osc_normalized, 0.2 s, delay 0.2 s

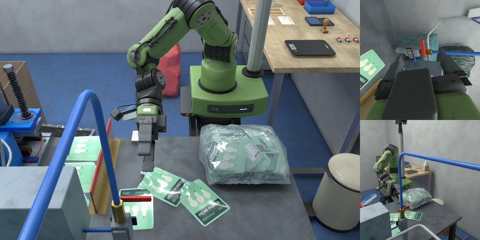R 535 -228 240, 93 -1 -38, 38 2 93, 94. Camera 1068 -150 788, -78 0 -63, 1 100 0

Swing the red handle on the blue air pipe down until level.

done
